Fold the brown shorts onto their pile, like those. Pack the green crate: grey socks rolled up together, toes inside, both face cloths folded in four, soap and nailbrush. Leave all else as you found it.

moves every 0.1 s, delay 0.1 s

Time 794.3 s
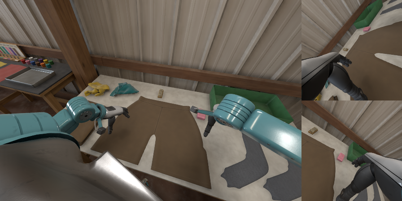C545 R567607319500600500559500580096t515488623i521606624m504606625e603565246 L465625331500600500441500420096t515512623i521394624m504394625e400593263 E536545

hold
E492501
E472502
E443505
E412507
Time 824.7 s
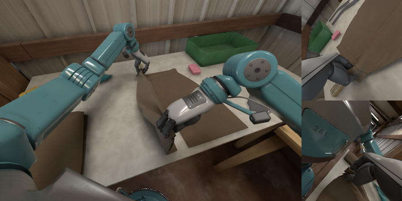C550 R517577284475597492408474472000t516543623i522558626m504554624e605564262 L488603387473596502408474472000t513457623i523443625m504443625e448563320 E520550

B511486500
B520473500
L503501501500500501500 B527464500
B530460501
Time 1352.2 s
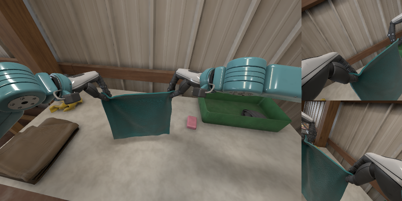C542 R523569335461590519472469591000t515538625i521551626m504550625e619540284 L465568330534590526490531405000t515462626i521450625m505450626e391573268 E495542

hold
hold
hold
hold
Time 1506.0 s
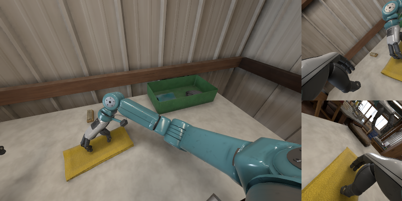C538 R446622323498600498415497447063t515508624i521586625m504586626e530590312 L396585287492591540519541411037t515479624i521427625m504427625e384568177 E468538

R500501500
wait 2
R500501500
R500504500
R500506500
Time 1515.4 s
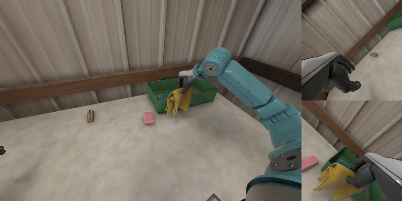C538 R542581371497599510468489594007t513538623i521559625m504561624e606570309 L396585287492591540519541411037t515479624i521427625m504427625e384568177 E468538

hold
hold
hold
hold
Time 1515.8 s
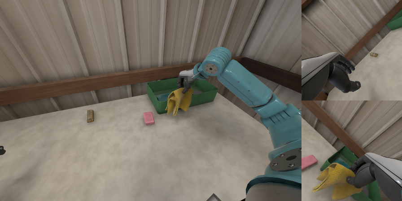C538 R543581371498599510468490594007t513538623i521559625m504561624e606570309 L396585287492591540519541411037t515479624i521427625m504427625e384568177 E468538

hold
hold
hold
hold
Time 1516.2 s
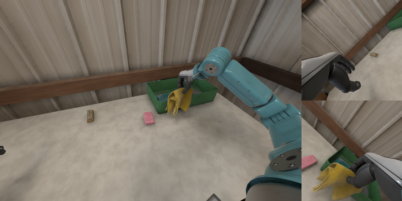C538 R543581371498599510468490594007t513538623i521559625m504561624e606570309 L396585287492591540519541411037t515479624i521427625m504427625e384568177 E468538

hold
R499501502
R498502505
R496504510
R495505515
R494507519500500501500
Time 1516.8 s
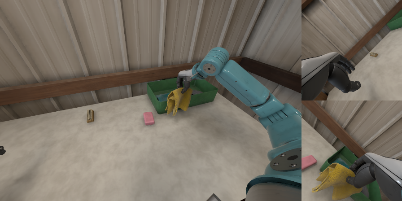C538 R542582373498599510468490594007t513538623i521559625m504561624e604570311 L396585287492591540519541411037t515479624i521427625m504427625e384568177 E468538

R493508521
R493509521
R493509521500500500500
R493509521
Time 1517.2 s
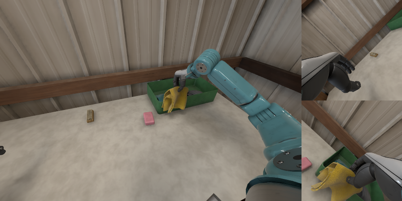C538 R539585382497600509468490594007t513538623i521559625m504561624e598573314 L396585287492591540519541411037t515479624i521427625m504427625e384568177 E468538

R493510521500500500500
R493512520
R493513520500500500500
R494515518
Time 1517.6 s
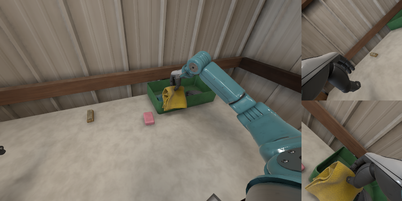C538 R536590391497600509468491594007t513539623i521559625m504561624e591575318 L396585287492591540519541411037t515479624i521427625m504427625e384568177 E468538

R495516517
R495517516
R494518516
R495518516
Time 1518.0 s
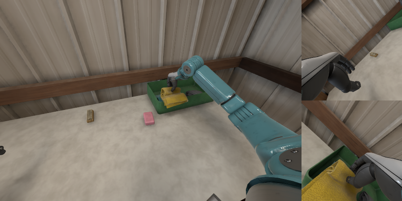C538 R534597398497600508468491594007t513539623i521559625m504561624e586578319 L396585287492591540519541411037t515479624i521427625m504427625e384568177 E468538

R495518516
R495516517
R494515518
R493514518501500501500
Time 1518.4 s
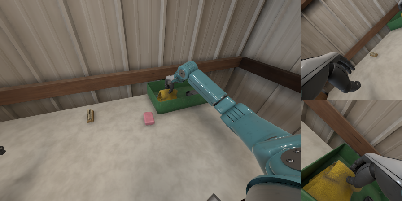C538 R531604405497600508468491594007t513539623i521559625m504561624e579579321 L396585287492591540519541411037t515479624i521427625m504427625e384568177 E468538

R494514519
R494513519502500500500
R493511520
R493509518502501500500
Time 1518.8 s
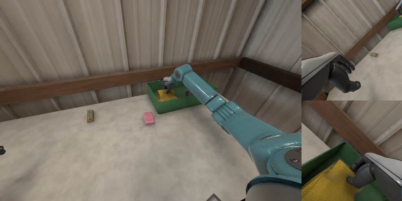C538 R529610413496599510468490594006t513539623i521559625m504561624e572578324 L396585287492591540519541411037t515479624i521427625m504427625e384568177 E468538

R495508516
R497506511
R497503507501500501500
R499501504
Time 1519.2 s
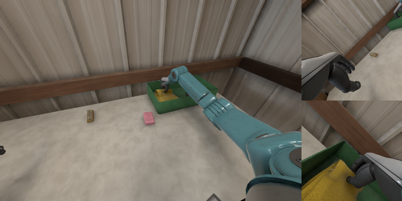C538 R527613419496599511469489594006t513539623i521559625m504561624e566577326 L396585287492591540519541411037t515479624i521427625m504427625e384568177 E468538

hold
R500500500
hold
hold
hold
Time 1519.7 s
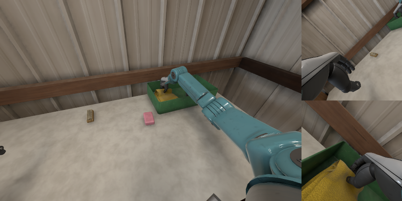C538 R526613419496599512469488594006t513539623i521559625m504561624e566576326 L396585287492591540519541411037t515479624i521427625m504427625e384568177 E468538

hold
R500501499t503505499i499496499m501498500
R501501498t502496501i499502500m500502501
Rt502492502i500504501
R501500499t502487501i500509500m500507500
R500500498t501492501i500504500m500502500
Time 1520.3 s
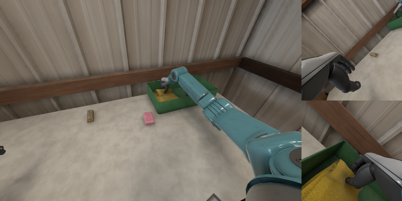C538 R527613419496599512469488594018t515531624i521564625m504565625e567577326 L396585287492591540519541411037t515479624i521427625m504427625e384568177 E468538

Rt501489500i500506500m500505500
R501500499t500495500i500501500m500501500
R501501498t500493500i500506500m500507500
Rt500497500i500502500m500503500
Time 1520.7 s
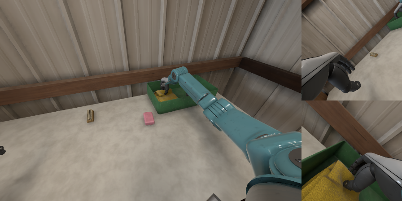C538 R527613418496599512469488594031t515523624i521569625m504569625e568578325 L396585287492591540519541411037t515479624i521427625m504427625e384568177 E468538

R501501498t500492500i500507500m500507500
Rt500493500
R500500499t500493500
Ri500501500
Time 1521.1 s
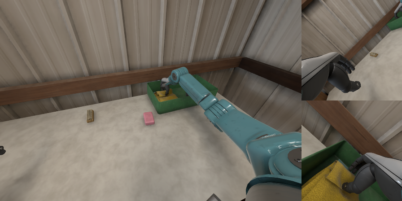C538 R527613418496599512469488594045t515516624i521576625m504576625e568578325 L396585287492591540519541411037t515479624i521427625m504427625e384568177 E468538

R500498500
R500495500t500499500
R500492500t500501500
R500490500
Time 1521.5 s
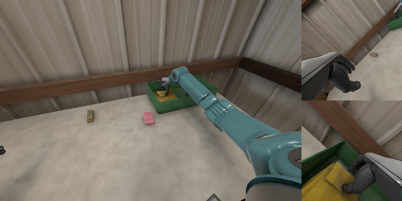C538 R527612417496599511469488594046t515515624i521576625m504576625e568577325 L396585287492591540519541411037t515479624i521427625m504427625e384568177 E468538

R500486500t500503500
R500484499
R500481499
R501479500
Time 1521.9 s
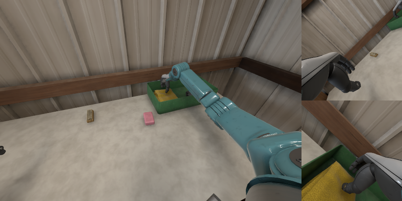C538 R527605417496599511469488594044t515517624i521576625m504576625e569575326 L396585287492591540519541411037t515479624i521427625m504427625e384568177 E468538

R501477500
R500477499
R500477499
R500479500
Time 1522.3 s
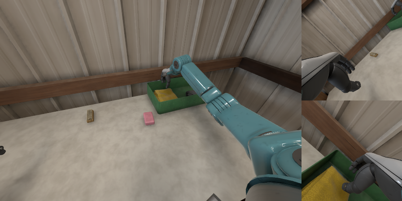C538 R527595417496599512469488594044t515517624i521576625m504576625e569572327 L396585287492591540519541411037t515479624i521427625m504427625e384568177 E468538

R500482500
R500486500
R500492500
hold
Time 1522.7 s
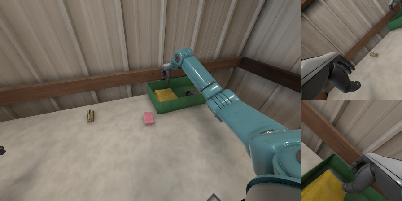C538 R527590417495599512469487594044t515517624i521576625m504576625e569569328 L396585287492591540519541411037t515479624i521427625m504427625e384568177 E468538

hold
R499500498t500497500i500503500m500503500
R496500494t500492500i500509500m500509500
R493500489t500486500i500514500m500514500
R490500485499501499500t500483500i500516500m500516500
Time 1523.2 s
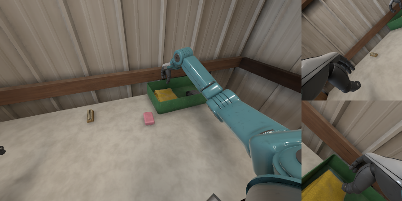C538 R526589415496599512469488594054t515512624i521582625m504582625e569571328 L396585287492591540519541411037t515479624i521427625m504427625e384568177 E468538

R488500482499502499500t500482500i500517500m500517500
R486501479499502500500t500484499i500513500m500516500
R485500478499501500500t500490498i500508499
R485500478498501500500i500504499e502504497
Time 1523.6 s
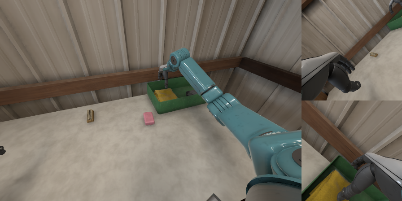C538 R521590407497599511471489595096t515490624i521603625m504603626e570574326 L396585287492591540519541411037t515479624i521427625m504427625e384568177 E468538

R485500477498502499500i500503499
R486501477498502499500
R485501478
R485501478498501500500
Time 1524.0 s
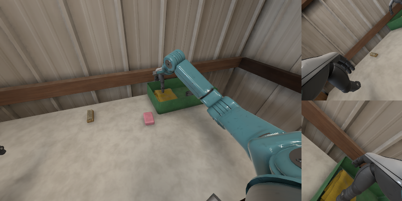C538 R515590398498600509473491596096t515488623i521606624m504606626e570576325 L396585287492591540519541411037t515479624i521427625m504427625e384569177 E468538

R486502477498502500500
R487503477498502499500
R488505477498502499500
R489506476
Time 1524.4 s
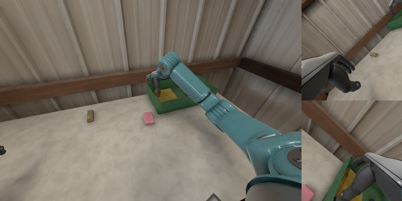C538 R509591388499600507475493597096t515488623i521606624m504606626e569579324 L396585287492591540519541411037t515479624i521427625m504427625e384569177 E468538

R489507476498502500500
R490507476498502500500
R491509477498502499500
R491509477498502499500
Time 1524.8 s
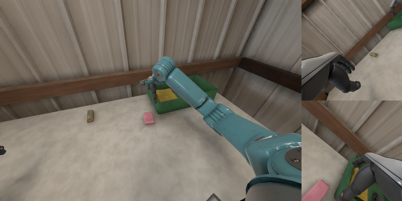C538 R505594378499600504478495597096t515488623i521606624m504606626e567583322 L396585287492591540519541411037t515479624i521427625m504427625e384569177 E468538

R491511478
R492514479498501500500
R495519484
R496523490
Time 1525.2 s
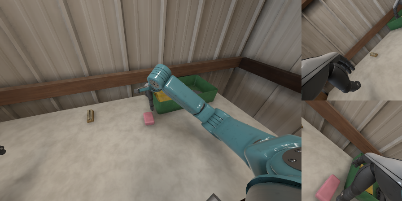C538 R502599369500600502480498598096t515488623i521606624m504606626e567587320 L396585287492591540519541411037t515479624i521427625m504427625e384568177 E468538

R498523494
R499521497
R500515498
R500510499
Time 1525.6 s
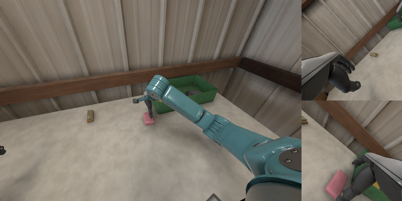C538 R501608367500600502480498598096t515488623i521606624m504606626e568591317 L396585287492591540519541411037t515479624i521427625m504427625e384569177 E468538

hold
hold
hold
hold
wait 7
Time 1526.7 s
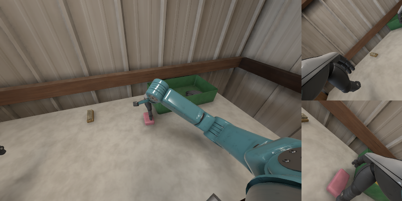C538 R501610367500600502480498598096t515488623i521606624m504606626e568591316 L396585287492591540519541411037t515479624i521427625m504427625e384569177 E468538

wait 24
R500503500e502498501
R500506500500501500500
R500511500
R499515500
R499520500
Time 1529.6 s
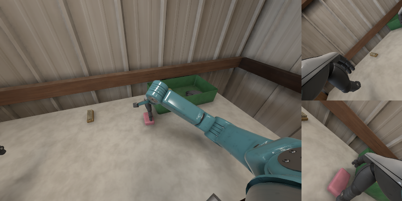C538 R501613367500600502481498598096t515488623i521606624m504606626e569592315 L396585287492591540519541411037t515479624i521427625m504427625e384569177 E468538

R499522500
R500521500
R499518500
R500513500
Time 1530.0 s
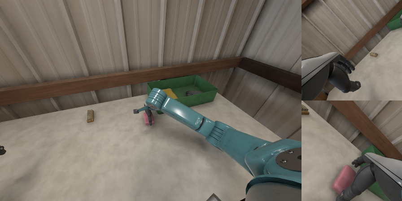C538 R501622367500600502481498598096t515488623i521606624m504606626e570595313 L396585287492591540519541411037t515479624i521427625m504427625e384569177 E468538

R500508500
hold
hold
hold
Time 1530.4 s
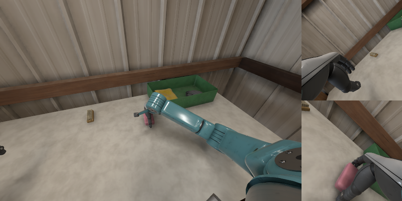C538 R500625367500600502481498598096t515488623i521606624m504606626e570596312 L396585287492591540519541411037t515479624i521427625m504427625e384569177 E468538

hold
R500501500t500509502i500497501m500497500
Rt500514502i500491501m500492500
Rt500516501i500489501m500489500
Rt500501500i500488500m500489500
Rt500495500i500502500m500489500
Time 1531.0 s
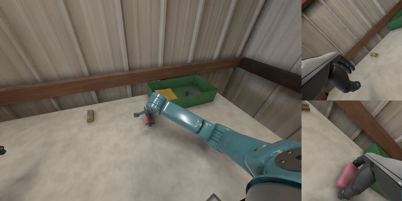C538 R500625367500600502481498598082t515500624i521597625m504597625e570596312 L396585287492591540519541411037t515479624i521427625m504427625e384569177 E468538

R500499500t500509501i500498501m500501500
Rt501521501i500493501m500503500
Rt501527500i499487501m501500500
Rt501520500m501495500
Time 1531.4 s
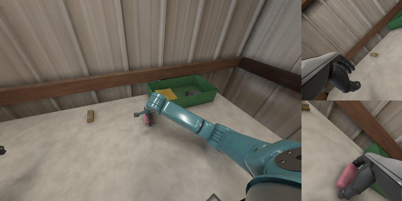C538 R500625367500600502481498598081t515501625i521597625m504597626e570596312 L396585287492591540519541411037t515479624i521427625m504427625e384569177 E468538

Ri499486502m500493500
Rt501518500
Rm500494500
hold
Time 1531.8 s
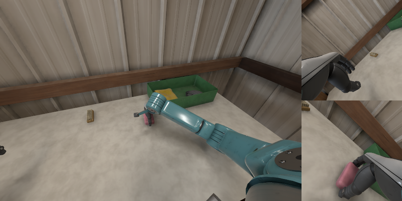C538 R500625367500600502481498598080t515501625i521596626m504596626e570596312 L396585287492591540519541411037t515479624i521427625m504427625e384569177 E468538

hold
R500497500
R500493500
R500486500
R500477500
R500469500
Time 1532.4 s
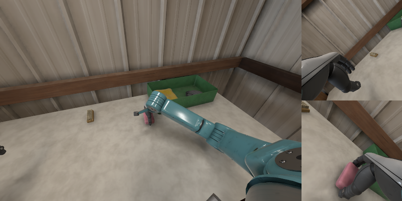C538 R500622366500600502481498598080t515501625i521596626m504596625e570595313 L396585287492591540519541411037t515479624i521427625m504427625e384568177 E468538

R501464500
R502462501500499500500
R504461503
R508463507500498500500e500482514
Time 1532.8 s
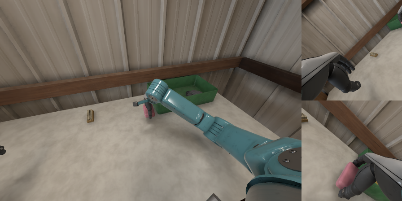C538 R501606367500600502480498598080t515501625i521596626m504596625e567589318 L396585287492591540519541411037t515479624i521427625m504427625e384569177 E468538

R512466510e505481512
R519473515500498500500
R525482520500498500500
R529490523
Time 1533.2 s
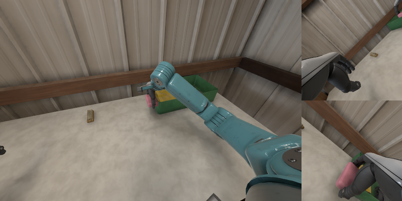C538 R507593372499600502478498597080t515501625i521596626m504596625e571582322 L396585287492591540519541411037t515479624i521427625m504427625e384569177 E468538

R529493524500499500500
R530495524500498500500
R530496524
R530497524500499500500
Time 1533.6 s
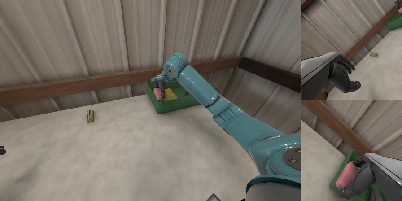C538 R520590382499600502475498597080t515501625i521596626m504596625e579579322 L396585287492591540519541411037t515479624i521427625m504427625e384569177 E468538

R530497524501499499500
R531497524501498499500
R531497523
R530498523500499500500
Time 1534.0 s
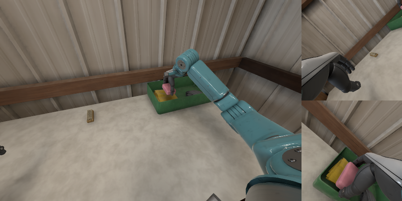C538 R532589392500600502473498596080t515501625i521596626m504596625e584575321 L396585287492591540519541411037t515479624i521427625m504427625e384569177 E468538

R530500523500498500500
R531502523
R531504523500499500500
R531505522501499500500
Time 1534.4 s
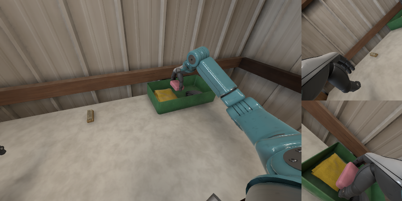C538 R545590402500600501471499596080t515501625i521596626m504596625e586572322 L396585287492591540519541411037t515479624i521427625m504427625e384569177 E468538

R531507521501498500500
R530508519
R526507517500499500500
R520505513
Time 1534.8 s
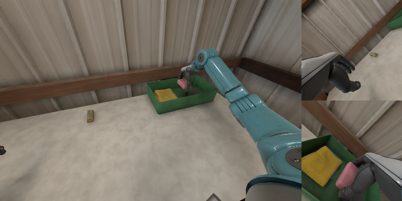C538 R558593410500600502469498595080t515501625i521596626m504596625e587569323 L396585287492591540519541411037t515479624i521427625m504427625e384569177 E468538

R512503509
R506502504
hold
R501500500
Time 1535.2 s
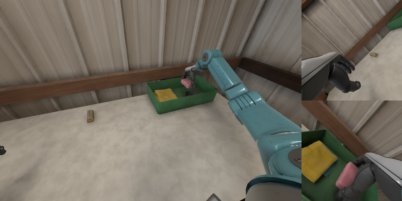C538 R563594413500600502469498595080t515501625i521596626m504596625e586568323 L396585287492591540519541411037t515479624i521427625m504427625e384569177 E468538

hold
hold
R499502500
R499506500
R499514501
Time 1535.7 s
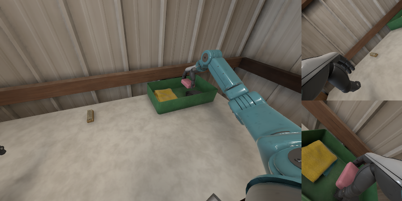C538 R563595414500600502469498595080t515501625i521596626m504596625e586569323 L396585287492591540519541411037t515479624i521427625m504427625e384569177 E468538

R499520501500499500500t500519500i500487501
R498526500
R498528500
R498530501
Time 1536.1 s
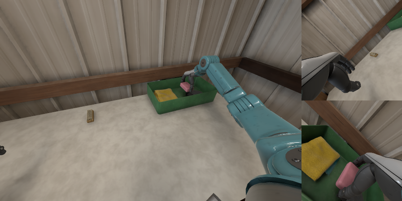C538 R562604414500600502468498595080t515501625i522595626m504596625e585572322 L396585287492591540519541411037t515479624i521427625m504427625e384569177 E468538

R498529501
R498527501
R499523501
R498516500
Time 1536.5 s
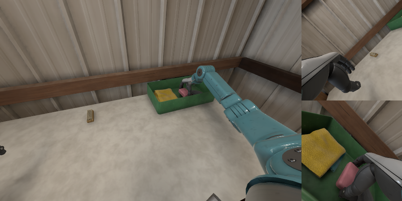C538 R561616414500600502468498595080t514501625i522595626m504596625e583576321 L396585287492591540519541411037t515479624i521427625m504427625e384569177 E468538

R499509500
R500504500
hold
hold
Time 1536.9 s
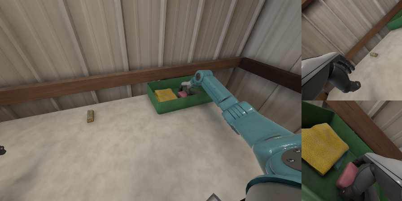C538 R561620414500600502468498595080t514501625i522595626m504596625e583577321 L396585287492591540519541411037t515479624i521427625m504427625e384569177 E468538

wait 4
Rt502519500
R500500500
R500501500
R500502500
R500504500
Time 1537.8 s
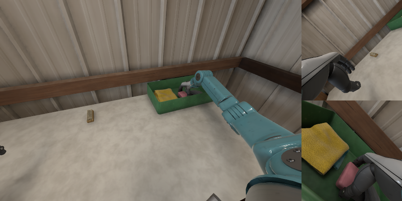C538 R561620414500600502468498595080t515501625i522595626m504596625e583577321 L396585287492591540519541411037t515479624i521427625m504427625e384569177 E468538

R500504500
R500504500
R499504500
R499504500
